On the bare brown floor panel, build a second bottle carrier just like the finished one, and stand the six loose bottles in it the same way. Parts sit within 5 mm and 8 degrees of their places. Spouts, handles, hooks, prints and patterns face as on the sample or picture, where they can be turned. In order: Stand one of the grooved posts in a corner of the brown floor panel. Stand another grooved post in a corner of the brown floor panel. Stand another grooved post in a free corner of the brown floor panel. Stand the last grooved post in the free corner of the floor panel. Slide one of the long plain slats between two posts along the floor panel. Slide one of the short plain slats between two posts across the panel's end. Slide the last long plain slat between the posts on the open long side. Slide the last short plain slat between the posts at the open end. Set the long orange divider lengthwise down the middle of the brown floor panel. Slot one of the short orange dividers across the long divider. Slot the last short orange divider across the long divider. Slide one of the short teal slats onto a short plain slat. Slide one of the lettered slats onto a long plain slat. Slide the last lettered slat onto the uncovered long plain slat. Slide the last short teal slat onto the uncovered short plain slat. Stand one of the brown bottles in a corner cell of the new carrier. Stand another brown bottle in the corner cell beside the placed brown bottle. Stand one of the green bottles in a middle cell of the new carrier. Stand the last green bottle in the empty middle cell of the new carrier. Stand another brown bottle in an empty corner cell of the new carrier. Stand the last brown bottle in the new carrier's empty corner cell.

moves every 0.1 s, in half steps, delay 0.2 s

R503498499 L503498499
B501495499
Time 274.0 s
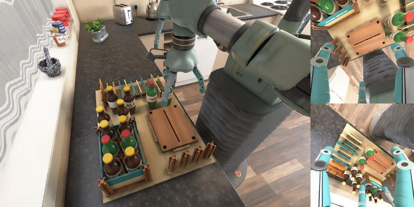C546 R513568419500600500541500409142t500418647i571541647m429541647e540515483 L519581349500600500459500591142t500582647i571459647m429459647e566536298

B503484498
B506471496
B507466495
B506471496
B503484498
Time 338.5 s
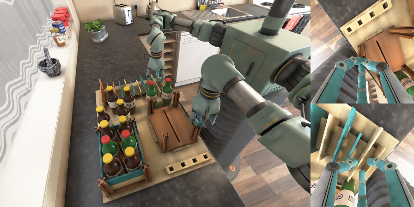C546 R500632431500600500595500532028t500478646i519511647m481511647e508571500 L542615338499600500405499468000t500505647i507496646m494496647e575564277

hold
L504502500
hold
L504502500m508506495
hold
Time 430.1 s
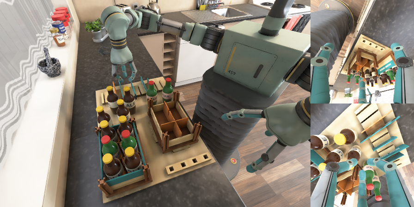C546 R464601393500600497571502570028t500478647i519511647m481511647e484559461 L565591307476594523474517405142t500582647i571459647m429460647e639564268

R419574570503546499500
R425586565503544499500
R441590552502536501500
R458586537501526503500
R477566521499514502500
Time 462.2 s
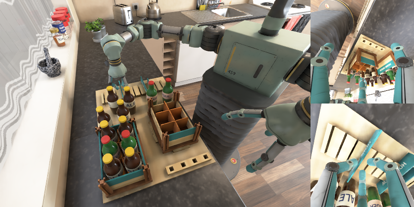C546 R450632415501600500595500532028t500478646i519511646m481511647e487576475 L565591307476594523474517405142t500582647i571459647m429460647e638564268

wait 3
R503510499t500504501i496498501m505497500
R503524497501500503500
R503534497t500505500i496498500m505497500
R503534497t500506500i494497500m505497500
R503522499t500506500m505497500
Rt500505500i495497500m505497500
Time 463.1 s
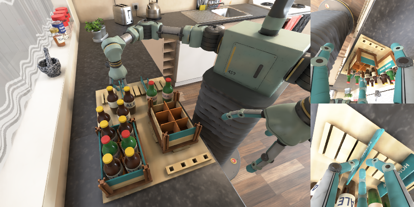C546 R450635414500600500595500532021t500482647i517509647m485509647e487577475 L565591307476594523474517405142t500582647i571459647m429460647e638564268

Ri494497499m505497499
R504498501t500500499i494496499m500499499
Ri494496499
Ri495496499
Rt500508497i493495495m508495496
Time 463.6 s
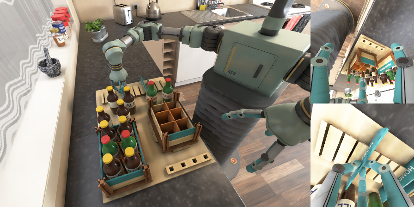C546 R450639414500600501595500532008t500487647i509506647m491506647e487578475 L565591307476594523474517405142t500582647i571459647m429460647e638564268

Rt500519490i480488484m522487486
Rt500528483i471482472m531482474
Rt500529481i470481470m531481471
Ri470481470
hold
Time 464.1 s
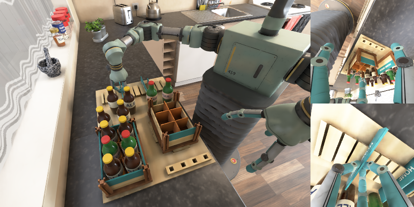C546 R450639414500600501595500532001t500488646i505504646m494504645e487578475 L565591307476594523474517405142t500582647i571459647m429460647e638564268

R502490501
R503476499
R503454499
R504428500
R504400500
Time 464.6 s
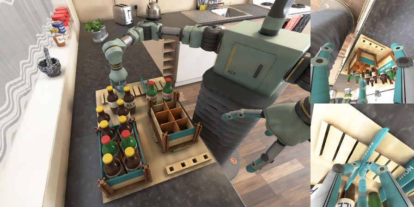C546 R450637414500600500595500532000t500489646i504504645m494505645e487578475 L565591307476594523474517405142t500582647i571459647m429460647e638564268

R504376500
R504362500
R505354498
R513356490
R525362473
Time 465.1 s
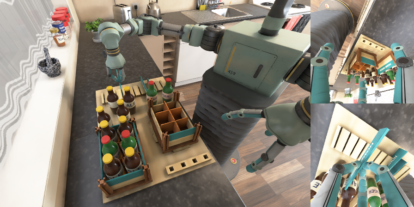C546 R450619414499600500595501532000t500489646i504505645m494505645e487570474 L565591307476594523474517405142t500582647i571459647m429460647e638564268

R546384449
R566414425502500501500
R582446405
R591472394504500501500
R593488388
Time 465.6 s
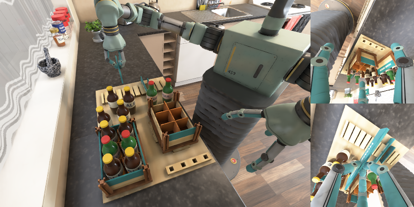C546 R457593406499600501595501532000t500489646i504505645m494505645e486557467 L565591307476594523474517405142t500582647i571459647m429460647e638564268

R595498389
R595498389503500499500
R595500389
R595498389502500501500
R595498389502500501500
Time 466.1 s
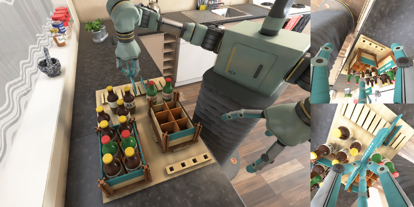C546 R474591386498600503595501532000t500489646i504505645m494505645e483554451 L565591307476594523474517405142t500582647i571459647m429460647e638564268

R595502389502500501500
R594512391
R586534400502500501500
R570562418
R550574442
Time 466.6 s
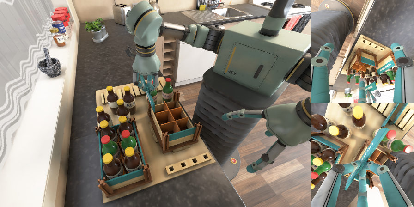C546 R494592360498600505595500532000t500489646i504505645m494505645e483554426 L566591307476594523474517405142t500582647i571459647m429460647e638564268

R529570468
R513548488
R505524498
hold
hold
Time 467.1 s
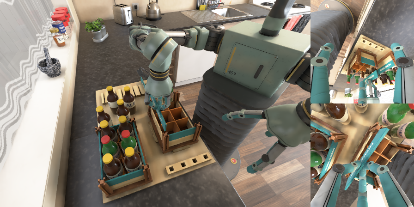C546 R502604350498600506595500532000t500489646i504505645m494505645e485562413 L566591307476594523474517405142t500582647i571459647m429460647e639564268

R501498503
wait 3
R500498504
R500498506
hold
hold
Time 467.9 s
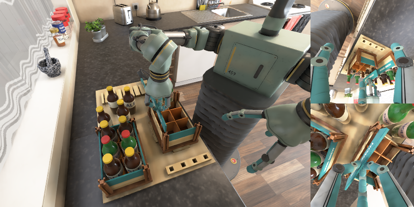C546 R502605350498600505595500532000t500489646i504505645m494505645e484563413 L566591307476594523474517405142t500582647i571459647m429460647e639564268

hold
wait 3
R499500504502498501500
R499504504501498503500
R499510504
R501516503
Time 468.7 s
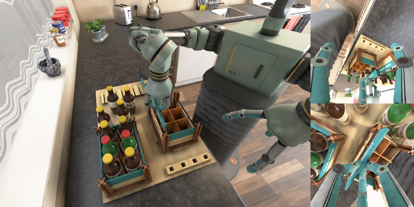C546 R502606351498600505595500532000t500489646i504505645m494505645e484563413 L566591307476594523474517405142t500582647i571459647m429460647e639564268

R502518501
R503516499
R502516501
R501516503498500499500
R500522504494500498500
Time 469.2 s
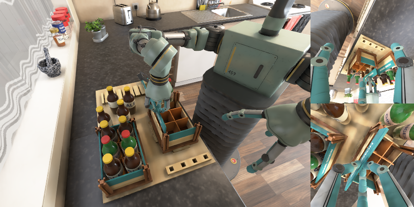C546 R502609351497600506595501533000t500489646i504505645m495505645e484565413 L566591307476594523474517405142t500582647i571459647m429460647e639564268

R499526504493500497500
R499538504493500497500
R500546504493500497500
R503554503
R503552503
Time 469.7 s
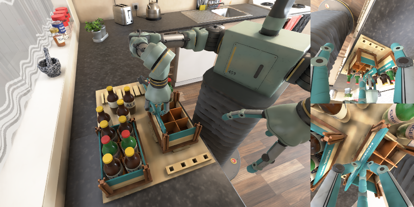C546 R502614351498600502595501532000t500489646i504505645m495505645e483570415 L566591307476594523474517405142t500582647i571459647m429460647e639564268

R501542503
R501532503
hold
hold
hold
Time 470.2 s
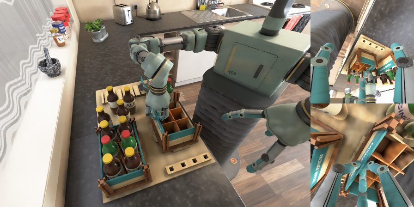C546 R502622351499600500595501532000t500489646i504505645m495505645e482577417 L566591307476594523474517405142t500582647i571459647m429460647e638564268

hold
Rt500515492i483489487m516490488
Rt500499500i499500500m501500500
Rt500498500i501501500m499501500
Rt500497500i502501500m498501500
Rt500497499i502501499m497501499
Rt500493500i509504500m493503500
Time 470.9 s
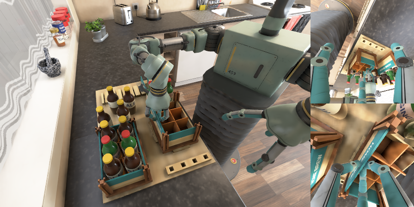C546 R502623351499600501595501532005t500486646i507506646m493506645e482578417 L566591307476594523474517405142t500582647i571459647m429460647e638564268

Rt500492500i513505500m489505501
Rt500495501i511504501m491504502
Ri505502500m494502501
Ri501500500
hold
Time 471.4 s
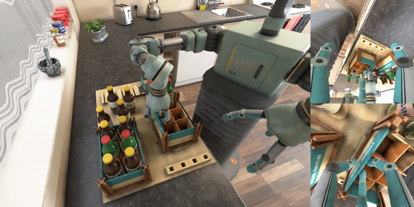C546 R502623351499600501595501533026t500478646i519511646m483511646e482578417 L566591307476594523474517405142t500582647i571459647m429460647e639564268

R501498503
R501492503
R501482503
R500460504
R500434506
R496408520
R492388542
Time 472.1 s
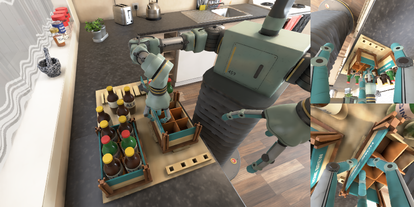C546 R502622351499600501595501532027t500478647i519511646m481511646e482576417 L566591307476594523474517405142t500582647i571459647m429460647e639564268

R484390573
R477406603
R470436628
R467464641
R464486647
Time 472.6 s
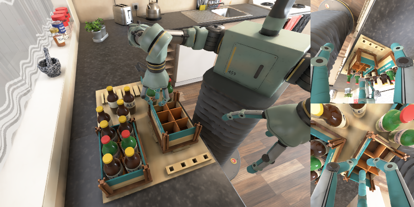C546 R500602360498600500595501533027t500478647i519511646m481511646e482563425 L566591307476594523474517405142t500582647i571459647m429460647e639564268

R464496649501500498500e507512647
R464506647
R466518643
R469540636
R472564627
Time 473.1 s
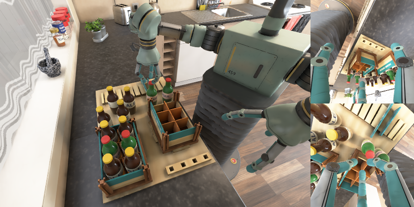C546 R492598389499600500595501533027t500478647i519511646m481511646e482562455 L565591307476594523474517405142t500582647i571459647m429460647e639564268

R474586617
R475598608
R478608596
R482614579500502500500
R488606558
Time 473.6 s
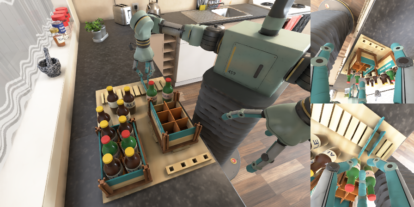C546 R486611414500600500595500533027t500478647i519511646m481511646e490571482 L565591307476594523474517405142t500582647i571459647m429460647e638564268

R496584533
R499554514
hold
hold
hold
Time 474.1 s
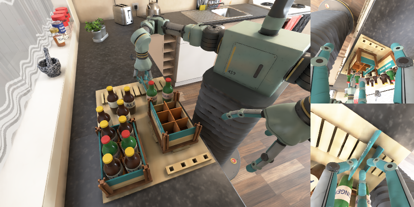C546 R483630426500600500595500532027t500478647i519511646m481511646e498577494 L565591307476594523474517405142t500582647i571459647m429460647e638564268

hold
hold
hold
R504496500
R505496498
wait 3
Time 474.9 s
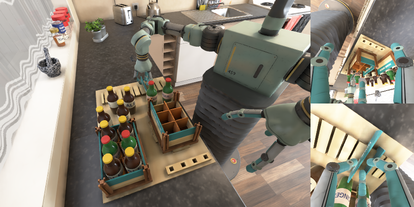C546 R483632426500600500595500532027t500478647i519511646m481511646e498577495 L565591307476594523474517405142t500582647i571459647m429460647e638564268

R503498499
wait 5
R504510500t500506500i497498501m504498501
R504524500
R504536500t500506500i496498500m504497500
R504536500t500506500i495497500m505497500
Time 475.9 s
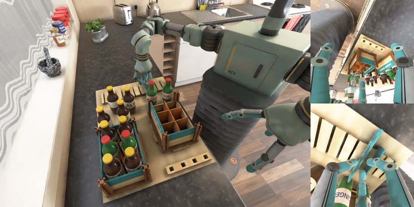C546 R483633425500600500595500532026t500479647i518510646m482511647e498577494 L565591307476594523474517405142t500582647i571459647m429460647e638564268

R504524500t500506500i495497500m505497500
Rt500506500i495497500m505497500
Rt500501499i495497499m506497499
Rt500500499i494496499m500499499
hold
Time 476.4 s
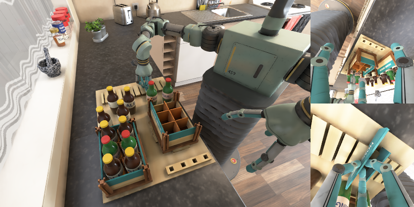C546 R483639425500600500595500532011t500488648i512507647m488507647e498578494 L565591307476594523474517405142t500582647i571459647m429460647e638564268

R502498501i495496499
Rt500507497i493495496m507495497
Rt500518490i481488485m521488486
Rt500528482i471482473m531482475
Rt500530480i471480471m529482473
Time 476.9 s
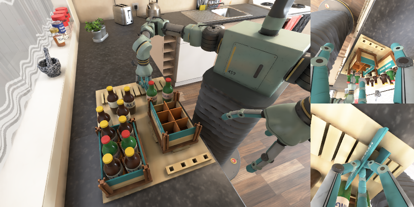C546 R484639425500600500595500532006t500487647i507505647m490506646e498578494 L565591307476594523474517405142t500582647i571459647m429460647e638564268

Rt500529480i470481470m529482472
Rt500527481
R502490501i471481471
R502476501
R502452501
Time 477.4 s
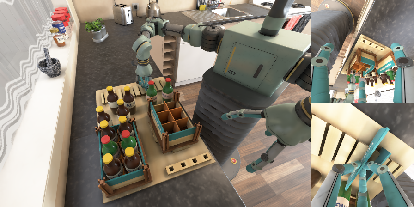C546 R483639425500600500595500532001t500489646i504505645m494505644e498578494 L565591307476594523474517405142t500582647i571459647m429460647e638564268

R503426499
R503398499
R504376500
R504360500
R505352498
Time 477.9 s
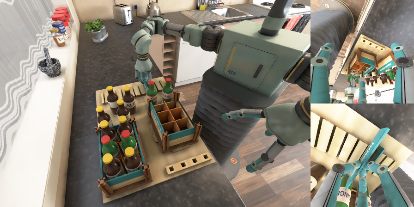C546 R483629425500600500595500532000t500489646i504505645m494505644e498577494 L565591307476594523474517405142t500582647i571459647m429460647e638564268

R510354491
R522364476
R540386453503500499500e468434434
R562418428e462436415
R579450406504500500500
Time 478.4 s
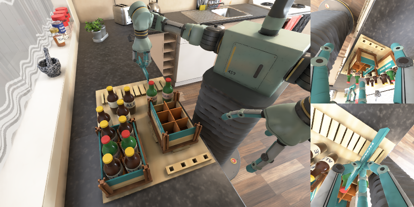C546 R484604425499600500595501532000t500489646i504505645m494505644e494569488 L565591307476594523474517405142t500582647i571459647m429460647e638564268

R591476394504498501500
R593492388504498501500e456474365
R595498387e462480354
R595500387503500499500
R597500388
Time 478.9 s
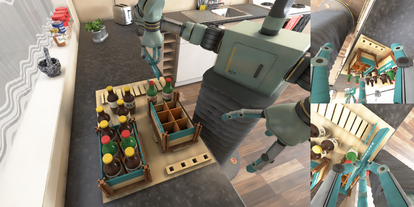C546 R498591406499600502595500533000t500489646i504505645m494505644e486559468 L565591307476594523474517405142t500582647i571459647m429460647e638564268

R595498387502500501500
R595498387
R595502387502500501500
R595512389
R586534400
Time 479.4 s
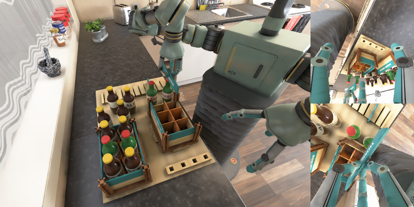C546 R517591383498600504594500533000t500489646i504505645m494505644e482556435 L565591307476594523474517405142t500582647i571459647m429460647e638564268

R571562416500500500500
R551574440
R530570467500500500500
R513548488
R504526500
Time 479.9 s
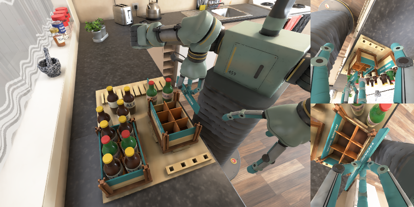C546 R533599363498600506595500533000t500489646i504505645m494505644e487561406 L566591307476594523474517405142t500582647i571459647m429460647e638564268

hold
hold
hold
hold
hold
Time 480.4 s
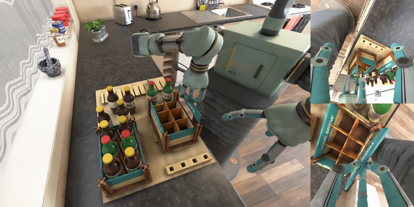C546 R535606361498600506594500533000t500489646i504505645m494505644e488566404 L566591307476594523474517405142t500582647i571459647m429460647e638564268

hold
R498498506
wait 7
R500500504
R500504506502498501500
R500510506
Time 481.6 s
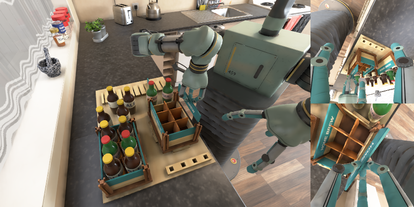C546 R535606361498600506594500533000t500489646i504505645m494505644e487566404 L566591307476594523474517405142t500582647i571459647m429460647e638564268

R500516504
R501516503
R502516501
R502516501
R501518503498500499500m529482473
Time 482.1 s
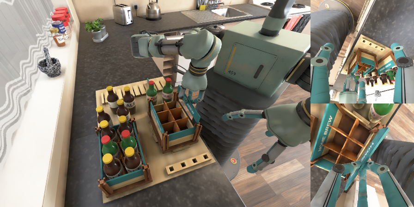C546 R535608362497600507594500534000t500489646i504505645m494505644e487568404 L566591307476594523474517405142t500582647i571459647m429460647e638564268

R502522505494500498500e495534507
R502526505493502497500
R502536505491502496500
R500546504493502497500
R499552504
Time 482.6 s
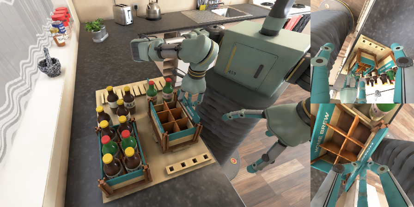C546 R535613362499600504594500533000t500489646i504505645m495505644e486572405 L566591307476594523474517405142t500582647i571459647m429460647e638564268

R499552502
R499542502
R501530503
R501518503t500527482
R502510501
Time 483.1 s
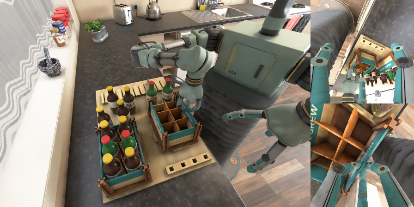C546 R535621362500600501595500532000t500490646i504505645m495505644e486580407 L566591307476594523474517405142t500582647i571459647m429460647e639564268

hold
R502508501500500500500
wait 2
Rt500514492i483489487m516490488
Rt500499500i499500500m501500500
Rt500499500i501501500m499501500
R502506501t500498500i502501500m498501500
Rt500497499i502501499m498501499
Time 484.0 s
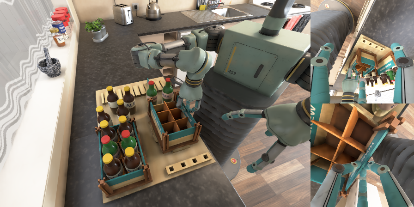C546 R535623362499600501595501532002t500488646i505506646m494506645e485581408 L566591307476594523474517405142t500582647i571459647m429460647e638564268

Rt500492500i509504500m493503500
Rt500491500i513505500m489504501
Rt500495501i510504501m491503502
Ri505502501
Ri502500501
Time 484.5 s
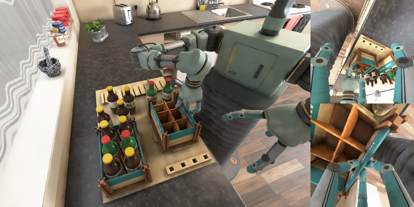C546 R535624362499600501595500532015t500482646i511509645m489508645e486582407 L566591307476594523474517405142t500582647i571459647m429460647e639564268

Rm499500500
Rm499500500
R501492503t500499500
R501482503
R500460504
R498432506
R491406518
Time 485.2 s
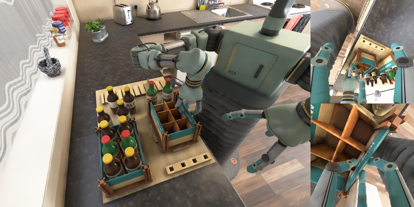C546 R535623362499600501595500532028t500478647i519511647m482511646e486582407 L566591307476594523474517405142t500582647i571459647m429460647e639564268

R479388537
R462390565
R443408592
R431438613e474466638
R422466624e478486663
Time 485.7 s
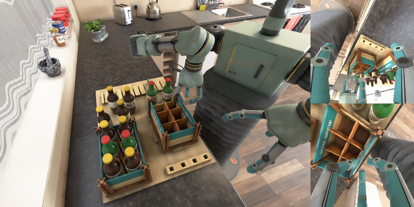C546 R532606366499600501595500532028t500478647i519511647m481511646e484569412 L566591307476594523474517405142t500582647i571459647m429460647e639564268

R420486630
R419494632
R420506630500500500500
R423520627
R428542620
